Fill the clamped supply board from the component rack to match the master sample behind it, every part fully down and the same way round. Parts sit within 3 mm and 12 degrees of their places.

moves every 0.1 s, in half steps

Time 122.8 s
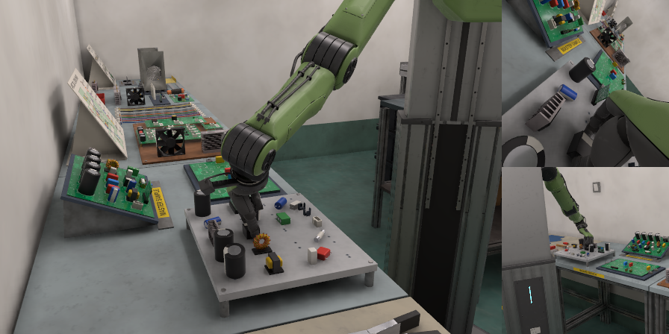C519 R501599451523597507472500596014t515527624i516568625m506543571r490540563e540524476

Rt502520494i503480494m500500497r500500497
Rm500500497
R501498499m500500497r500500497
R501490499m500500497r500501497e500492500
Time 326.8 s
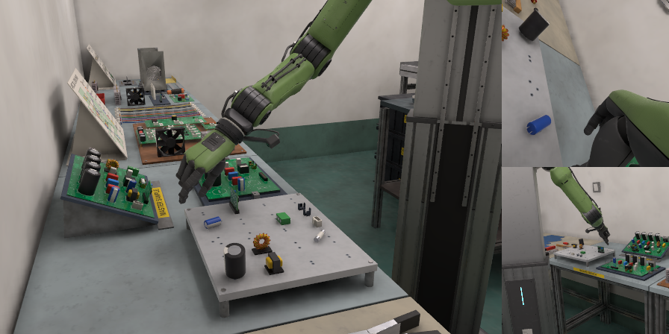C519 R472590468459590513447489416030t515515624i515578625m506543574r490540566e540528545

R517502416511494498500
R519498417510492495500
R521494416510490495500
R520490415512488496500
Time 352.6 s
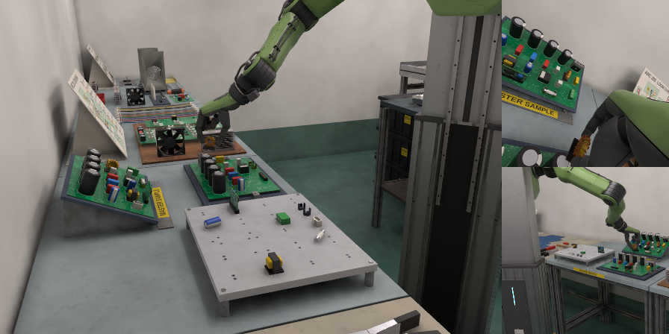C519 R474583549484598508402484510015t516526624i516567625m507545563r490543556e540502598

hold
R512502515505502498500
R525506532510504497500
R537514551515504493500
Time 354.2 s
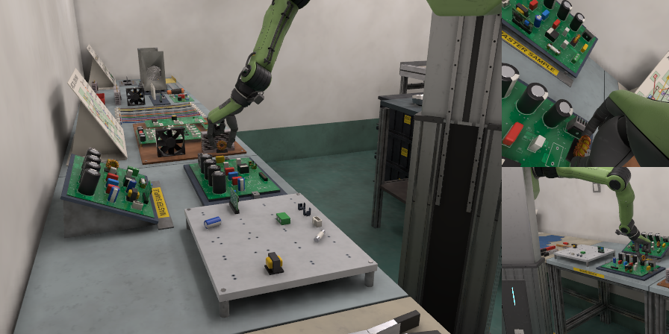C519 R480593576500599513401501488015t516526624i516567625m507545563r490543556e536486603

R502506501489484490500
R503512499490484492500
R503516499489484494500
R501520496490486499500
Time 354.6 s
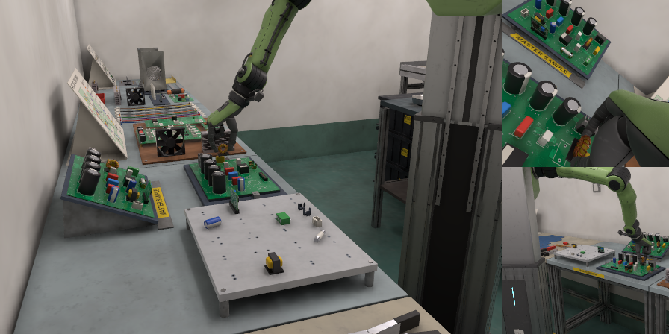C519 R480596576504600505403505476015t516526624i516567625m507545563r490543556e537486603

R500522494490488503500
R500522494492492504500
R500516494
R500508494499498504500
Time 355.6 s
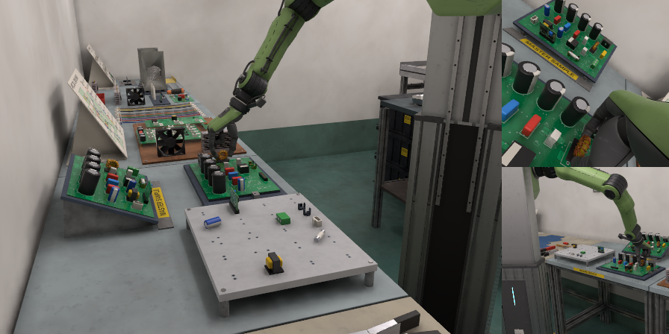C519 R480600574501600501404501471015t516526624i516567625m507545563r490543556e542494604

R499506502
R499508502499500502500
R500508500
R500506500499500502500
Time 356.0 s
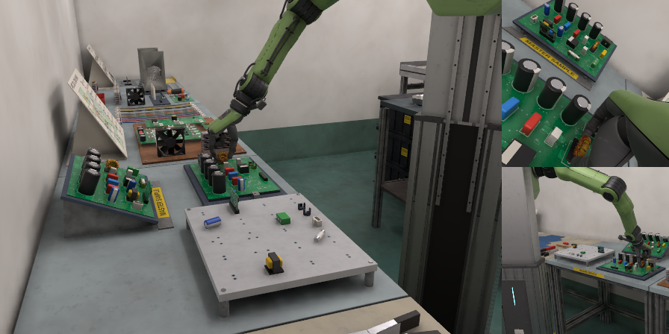C519 R480602574500600500404500471015t516526624i516567625m507545563r490543556e544497604

R500504500
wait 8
R502500501
hold
R502502501
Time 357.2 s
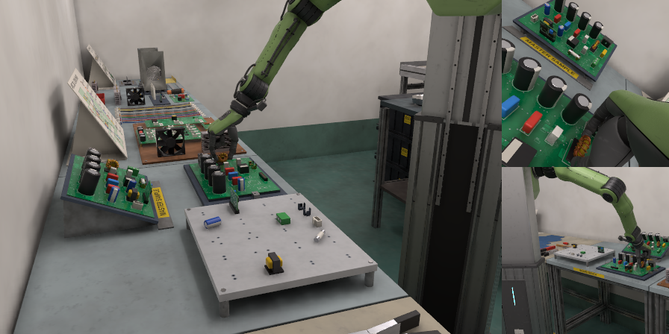C519 R480602574500600500404500471015t516526624i516567625m507545563r490543556e544497604

hold
R501502498
R501504498
R500504500
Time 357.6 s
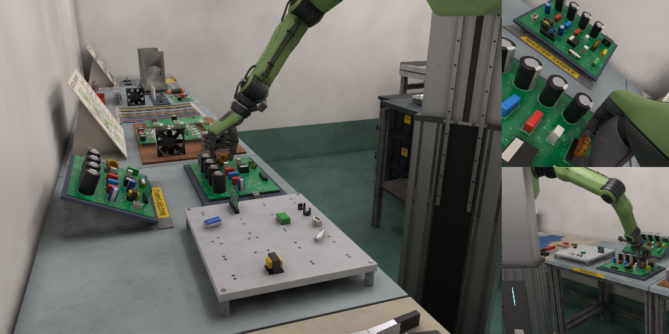C519 R481603574499600500404500471015t516526624i516567625m507545563r490543556e545498604

R500504500501500503500
R500504500
R500504500
hold
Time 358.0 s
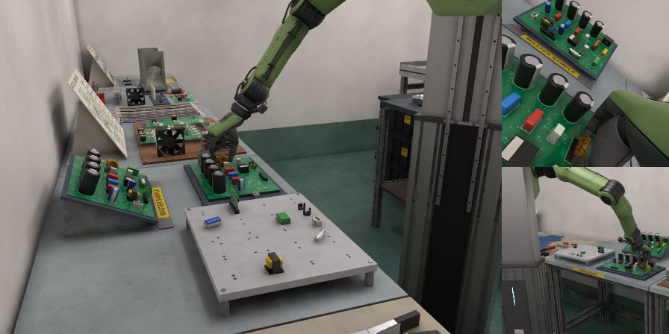C519 R480604574499600501404499471015t516526624i516567625m507545563r490543556e546500604

R500500500
hold
hold
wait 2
R500500500
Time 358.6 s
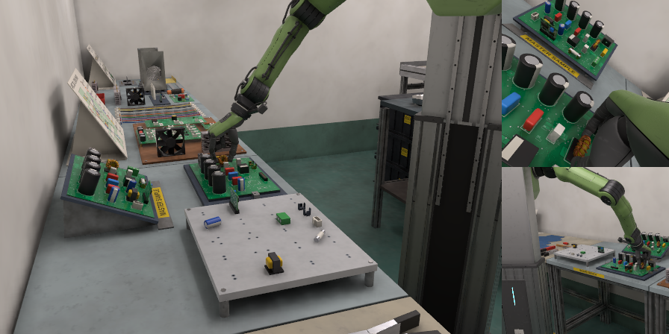C519 R480604574499600501404499471015t516526624i516567625m507545563r490543556e546500604

hold
R500502500
hold
R500502500
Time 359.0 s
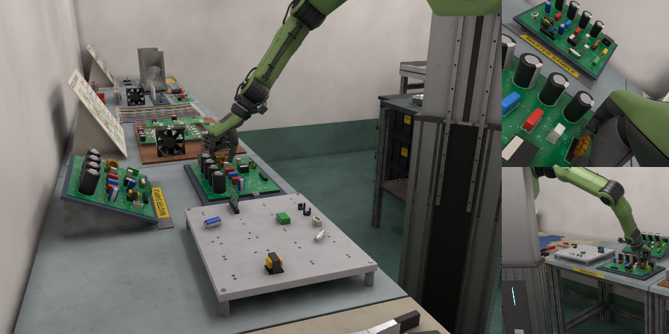C519 R480604574498600501404499471015t516526624i516567625m507545563r490543556e546501603

hold
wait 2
R500502500
R500504500
R500506500
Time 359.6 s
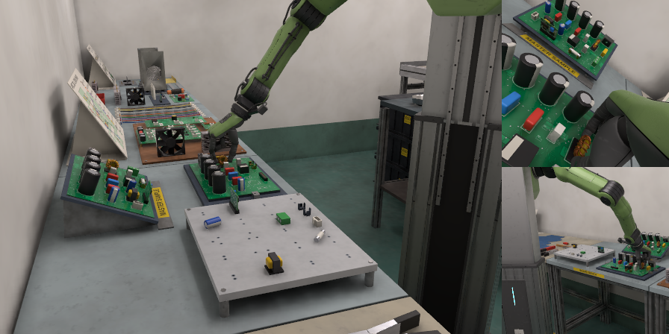C519 R480604574498600501404498471015t516526624i516567625m507545563r490543556e546501603

R502506501500500500500
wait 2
R502502501t501509498i501490498
R500500500t500499500i500500501
R500498500t500498500i500501500
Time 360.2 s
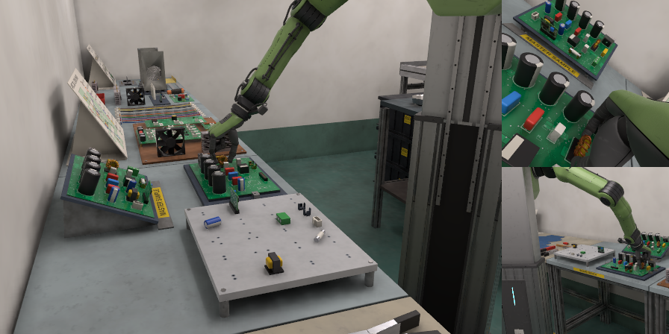C519 R480605574498600501404498471016t516526624i516568626m507545563r490543556e547501603

R500496500t500497500i500502500
R500488500501500498500t500497500i500503499
R501480498501500496500t500495500i500506500m500499503r500499502
R501470498506500496500m500499507r500498506
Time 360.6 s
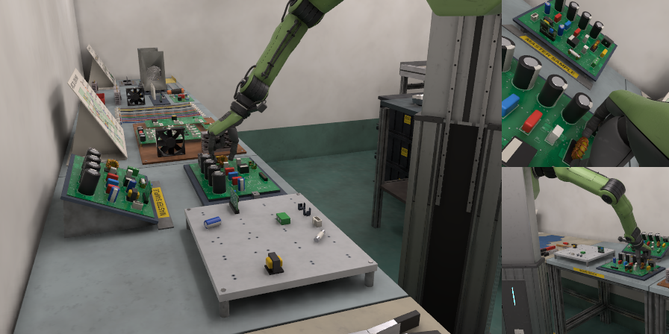C519 R480602574499600501404500471022t516522624i516572625m507545564r490543557e545498604

R503466499510500495500t499497500m500498507r500497507
R501476498i499501500m500500506r500498506
Rm500500504r500499504
R502498501m500500503
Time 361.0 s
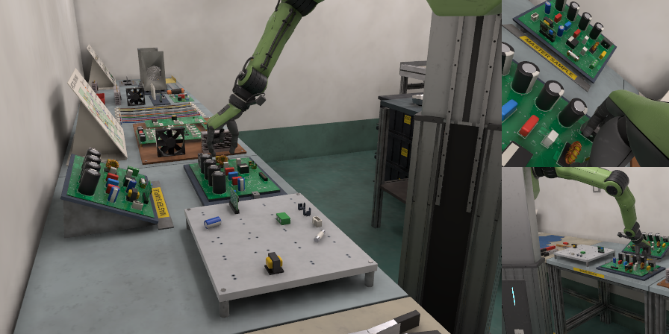C519 R480598574501600506404503471026t515519624i515575626m507544572r490540564e540491604

Rr500500502
R501498503502500501500m499500501
R498496516505496498500
R494490534508490496500m500500501
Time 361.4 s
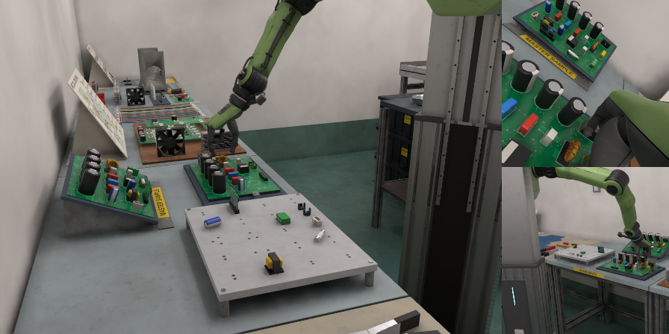C519 R480597575502600507405504470026t515519624i515575626m506543574r490540566e539489604

R494488547507484492500
R496486552506482489500
R501488545502484488500
R507492534498488489500
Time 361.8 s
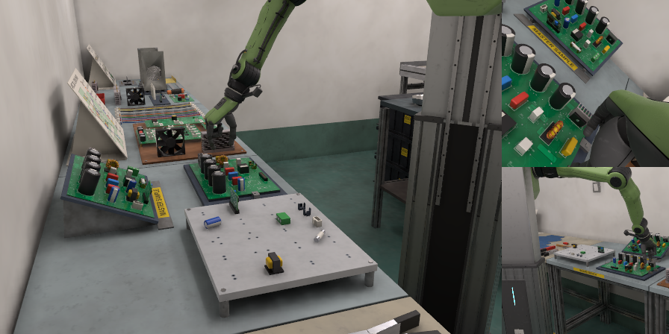C519 R480595585508599512409512460026t515519624i515575626m506543574r490540566e534483603

R514496526494490487500
R520498520490492488500
R524500515485494488500
R528502512483496488500
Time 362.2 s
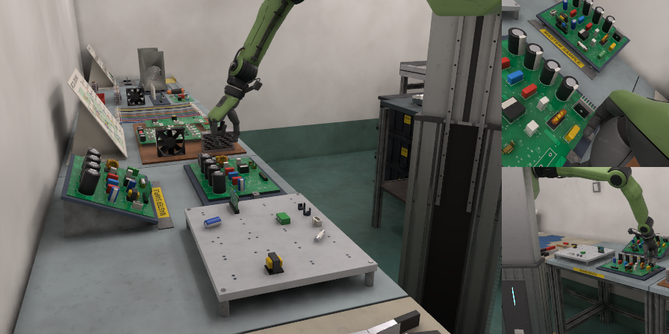C519 R484595590516599505413516453026t515519624i515575626m506543574r490540566e535482603

R529500508481496489500
R530500504480498491500
R533500503480498491500
R535498502478498490500
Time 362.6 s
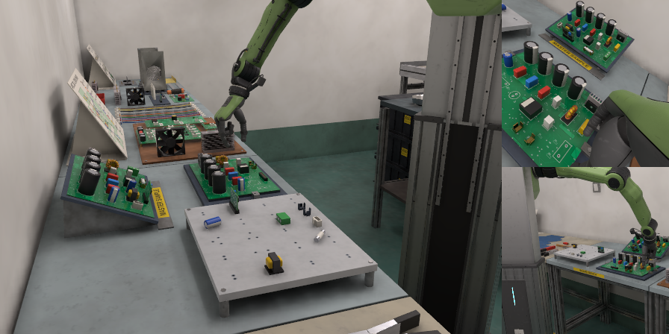C519 R490595590523597492415516449026t515519624i515575626m506543574r490540566e539485605

R535496502478496490500
R537494505480496491500
R536490506480496491500
R537486509480496491500
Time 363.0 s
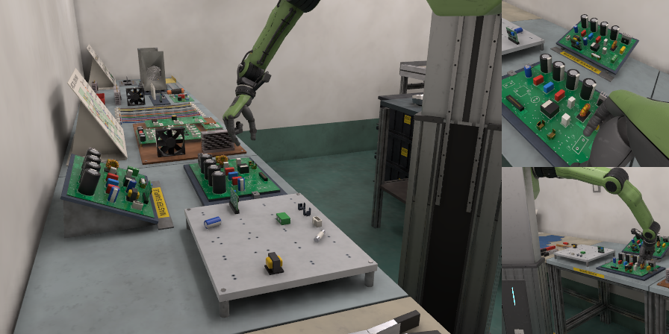C519 R498594591530593478418514445026t515519624i515575626m506543574r490540566e543488607

R536482511482494491500
R537480515484492490500
R536476519486492491500
R535470521486490491500
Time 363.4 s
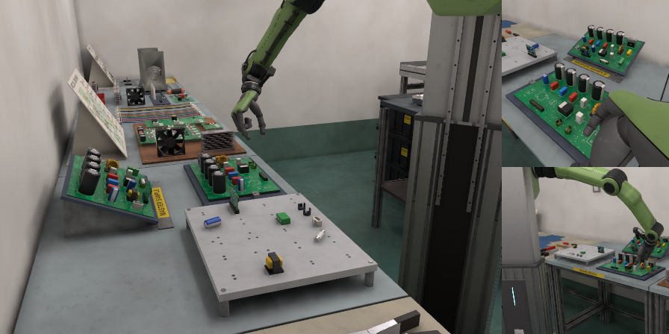C519 R506589594537587469422512439026t515519624i515575626m506543574r490540566e546489608

R534466523487490489500
R534464523487490489500
R532462522486490491500
R534460523486490491500
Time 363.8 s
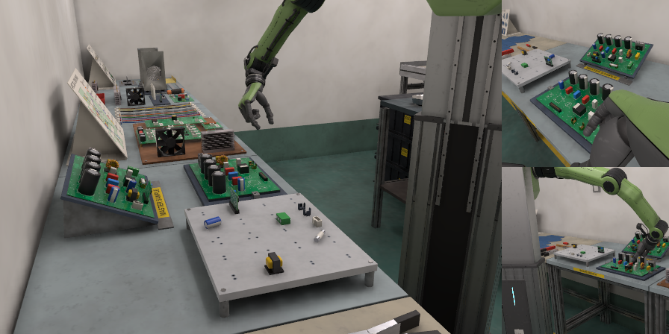C519 R513582598546581464427511432026t515519624i515575626m506543574r490540566e546488609

R537460522484492490500
R538464518484494490500
R538470513484496492500
R535476508485496495500
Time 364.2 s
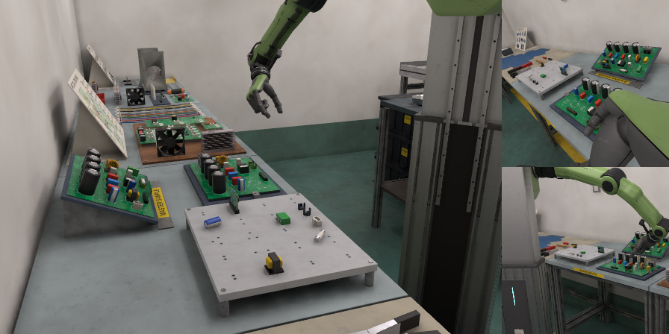C519 R521575602552574458431507428026t515519624i515575626m506543574r490540566e548488610

R528484504487498495500
R521490501491500497500
R511496500
hold
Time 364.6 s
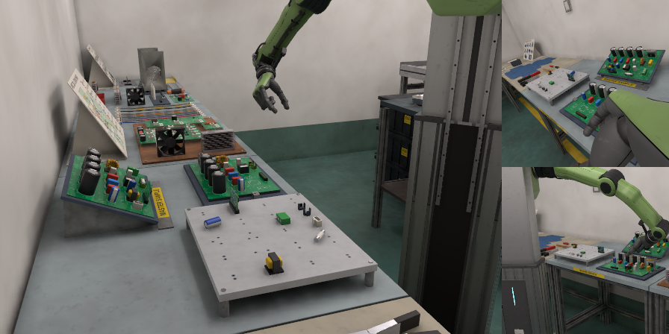C519 R525572603554570453431504427026t515519624i515575626m506543574r490540566e551489611

hold
hold
B500500502
B500500508
B500500517
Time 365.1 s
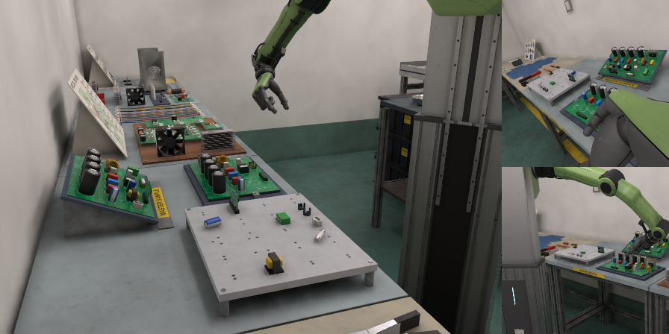C519 R524572601555570454433504426026t515519624i515575626m506543574r490540566e550489611

B500500527
R500500496 B500500537
B500500545
B500500553
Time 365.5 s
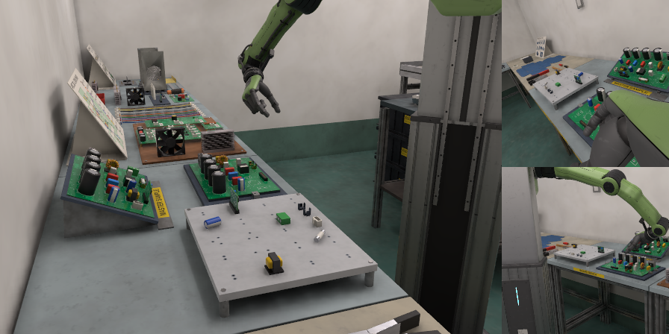C519 R516572589560570460441504419026t515519624i515575626m506543574r490540566e542489602

B500500560
B500500567
R499498497 B500500572
B500500577
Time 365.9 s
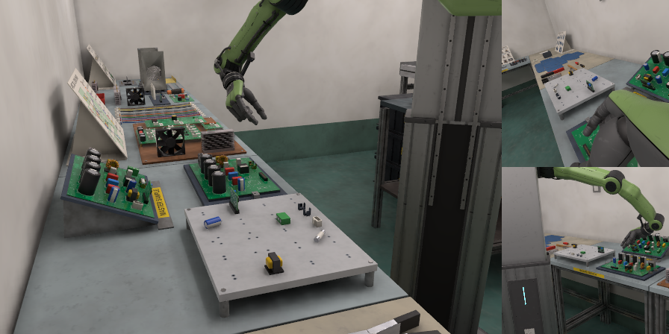C519 R506572565566570473458504409026t515519624i515575626m506543574r490540566e529489584

B500500580
B500500583
B500500584
B500500586
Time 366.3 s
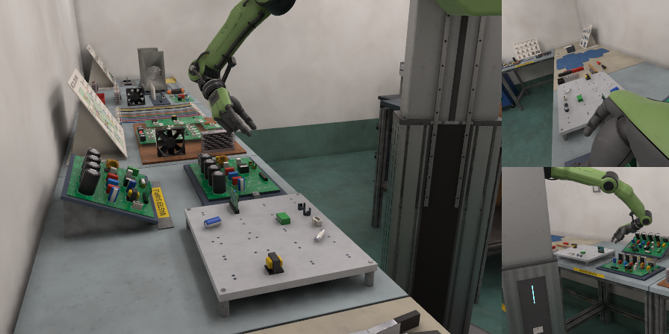C519 R501572533571570489481504402026t515519624i515575626m506543574r490540566e519489558

B500500586
B500500584
B500500582
B500500577
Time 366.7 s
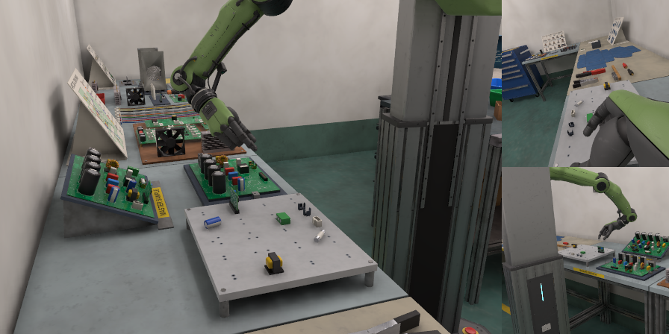C519 R503572502572570507505504400026t515519624i515575626m506543574r490540566e514489530

B500500573
B500500567
B500500561
B500500554
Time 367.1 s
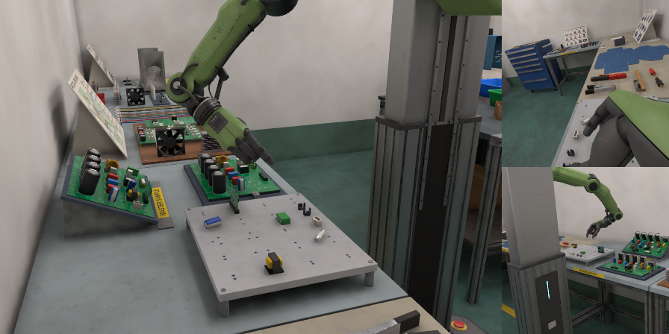C519 R510572478569570520524504403026t515519624i515575626m506543574r490540566e516489506

R500500502 B500500545
B500500537
B500500528
B500500519
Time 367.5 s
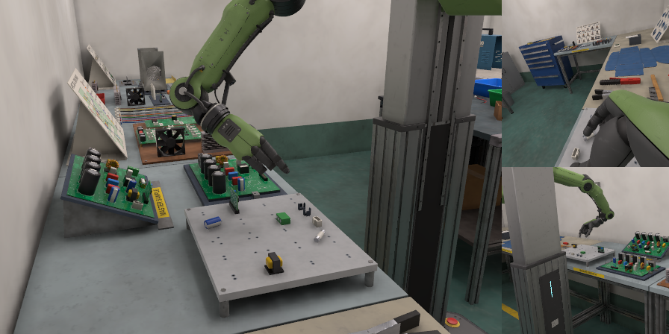C519 R515572466566570527534504406026t515519624i515575626m506543574r490540566e519489494

R498498502 B500500509
R499498504
hold
hold
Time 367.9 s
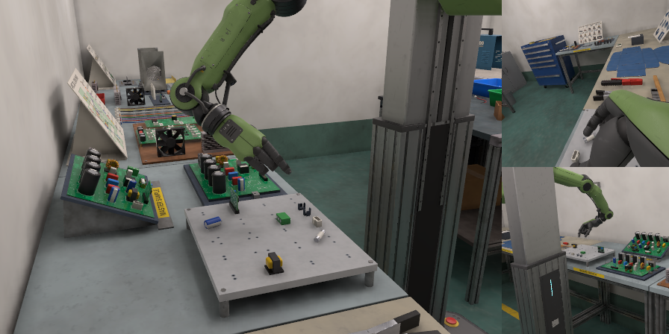C519 R516572465566570527535504406026t515519624i515575626m506543574r490540566e520489492

hold
hold
R500502500
R500510500e500510500
R500526500e500526500
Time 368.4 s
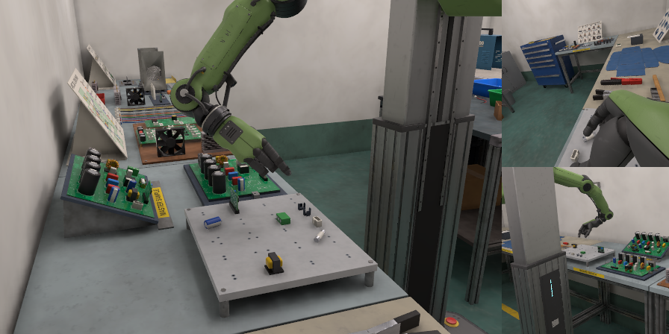C519 R516574465566570527534504406026t515519624i515575626m506543574r490540566e520490492

R500542500e500540500
R500552500e500548502
R500558500e500548504
R498554500e500548502
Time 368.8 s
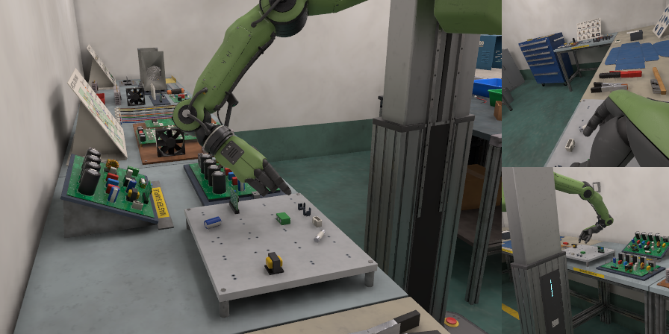C519 R516584465566570527534504406026t515519624i515575626m506543574r490540566e520499492

R498552500e500548502
R498550500e500546500
R498548500e500546500
R498542500e500544498
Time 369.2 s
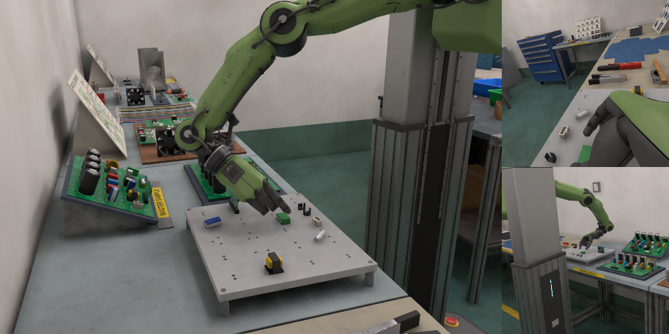C519 R516594466566570527534504406026t515519624i515575626m506543574r490540566e520509493

R498532498e500540496
R500518498
hold
hold
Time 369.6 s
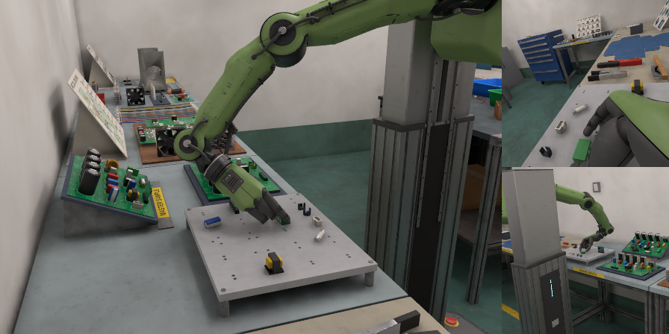C519 R516598465566570527534504406026t515519624i515575626m506543574r490540566e520515492

hold
R500500502
hold
R500502500
R500504498498500500500
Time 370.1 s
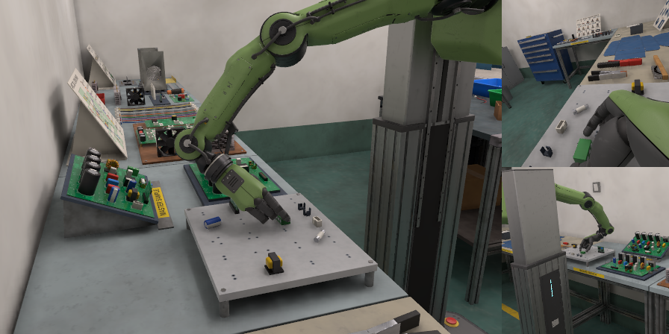C519 R516598465566570527534504406026t515519624i515575626m506543574r490540566e520514492

R500508498496502500500
R500510498496502502500
R502508500496502502500
R502508500496502502500
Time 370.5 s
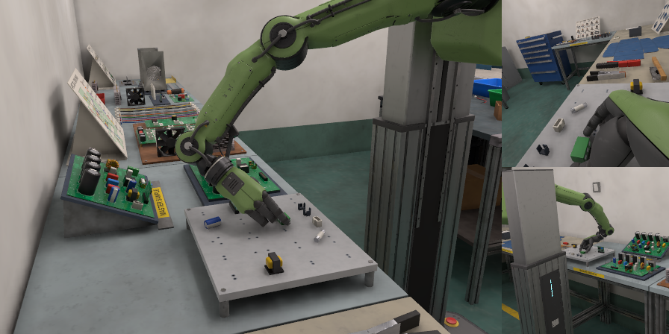C519 R516600465566571524533502406026t515519624i515575626m506543574r490540566e520516493

hold
R500504500
hold
R502502500498500500500
hold
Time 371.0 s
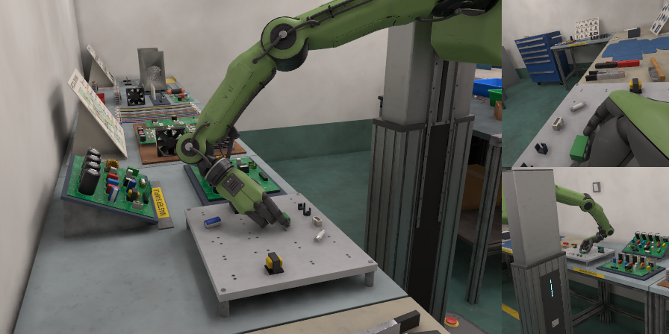C519 R516600465565572523533501406025t515519624i515575625m506543574r490540566e520517493

R500500500500500500500
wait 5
R502498498t500501500i500498500
Rt500504500i500495500
Ri500494500
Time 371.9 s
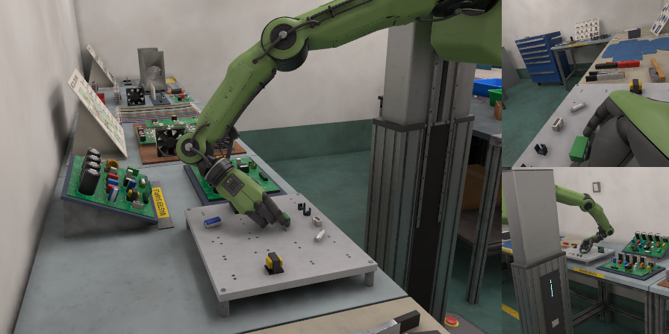C519 R516600465565572523533501406024t515520624i515573626m506543574r490540566e520517493

Rt500504500i500494500
Rt500504500i500494500
Ri500494500
Rt499500500i500499500
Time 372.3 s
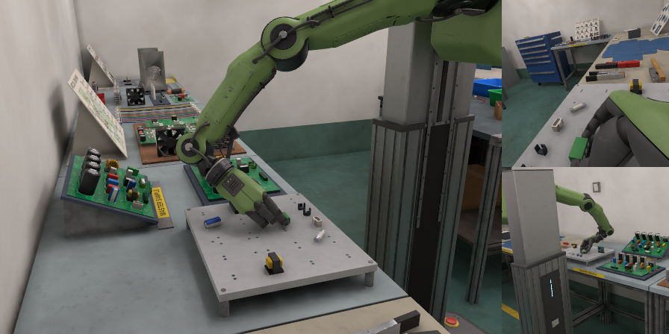C519 R516600465565572523533501406017t515523624i515567626m507543574r490540566e520517493

Rt500506499i501492498m500500499r500500499
Rt501514497i502485496m500500497r500500497
Rt502520494i503480493
Rm500500497r500500497
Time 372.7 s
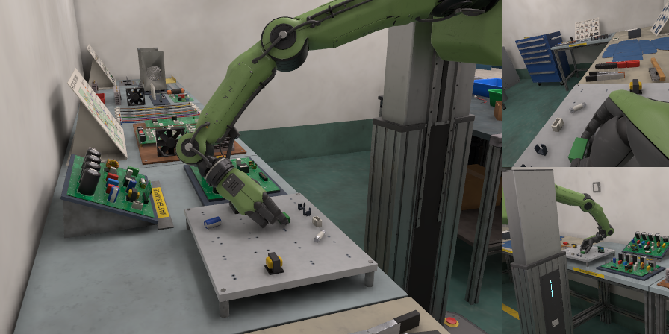C519 R516600465565572523533501406015t515524624i515565625m507543572r490540564e520517493

Rt502521494i503480493m500500497r500500497
Rm500500497r500500497
Rm500500497r500500497
hold
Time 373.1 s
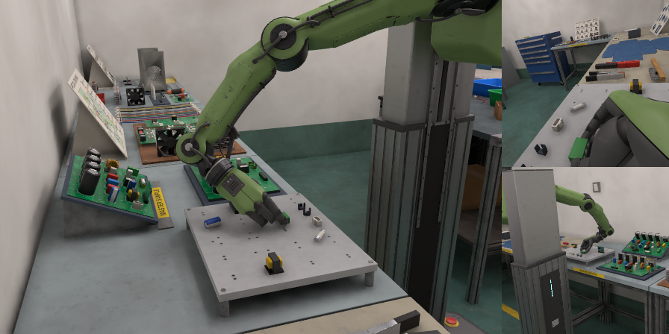C519 R516600465565572523533501406015t515524624i515564625m507543568r490540559e520517493

Ri503481494m500500497r500501497
R500498500
R500488500m500500497r500501498e500490500
R502472500500500500500e500472500
R502456500m500501498r500501499e500458498
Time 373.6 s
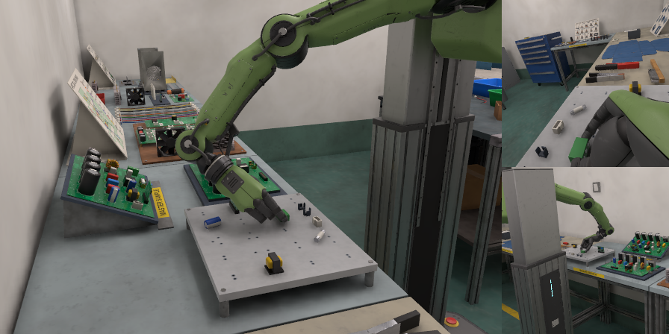C519 R515598464566572523533501406015t515525624i515565625m507543564r490541557e520514493

R502448500e500452498
R502446500e500452498
R502452500m500501499r500501499e500454500
R502464500e500462502
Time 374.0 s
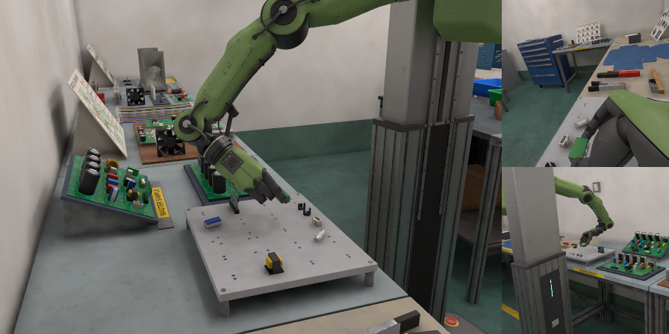C519 R515587464566572524533501406015t515525624i515565625m507545563r490542556e520504493

hold
hold
hold
hold
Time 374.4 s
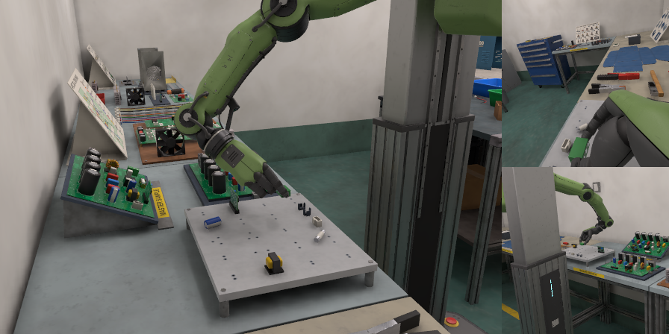C519 R516585464566572523533501406016t515525624i515565625m507545563r490543556e520502493

R500498500
B501500499
B507500491
B517500477
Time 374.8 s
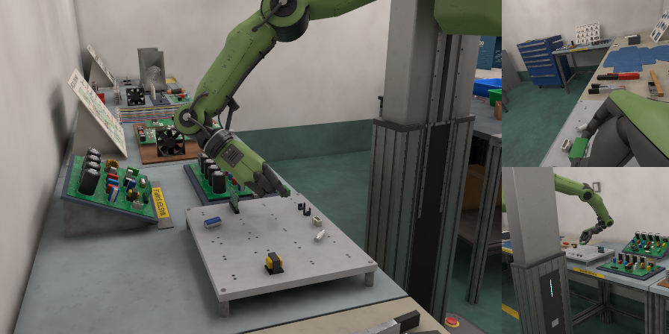C519 R516585465566572523532500405016t515525624i515565625m507545563r490543556e520502493

R500500500 B530499459
B540498445
B549497434
R500500500 B552497430
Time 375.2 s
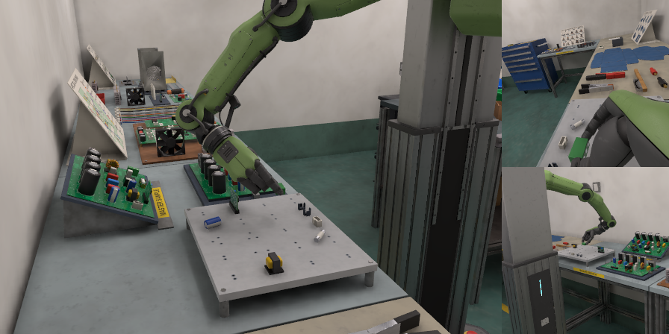C519 R513585468568572513518501402016t515525624i515565625m507545563r490543556e522502495

B553497429
B549497434
B543497442
B534498455
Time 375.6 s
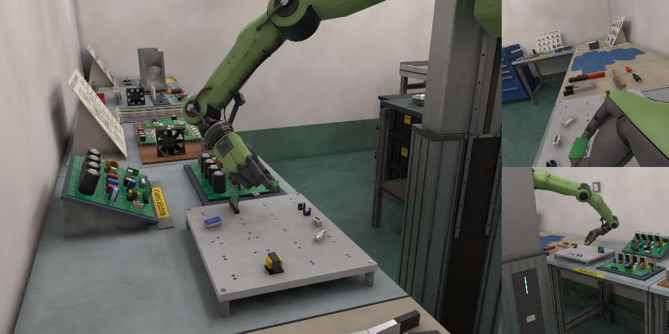C519 R511585473569572500499501400016t515525624i515565625m507545563r490543556e525502498

R500500500 B523499471
B510499488
R500498500 B502500494
R501498502 B499500490
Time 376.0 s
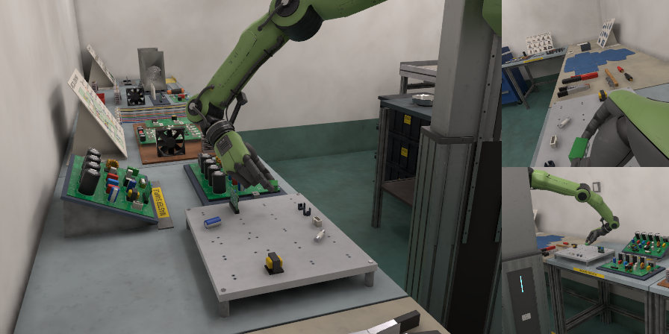C519 R511585473569572496493501400016t515525624i515565625m507545563r490543556e526502498

B499500480
R501500502 B500500471
B500500462
B500500455
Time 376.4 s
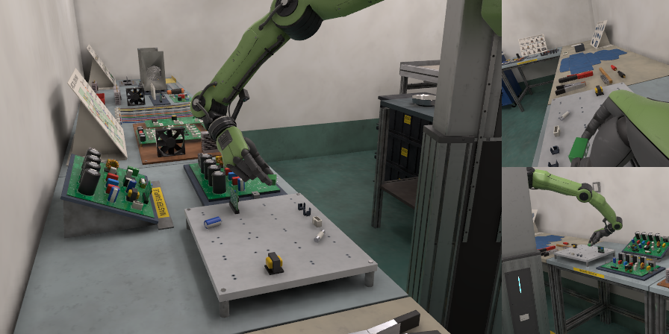C519 R510585484569572491486501401016t515525624i515565625m507545563r490543556e528502507

B500500448
B500500441
R501500502 B500500435
B500500430
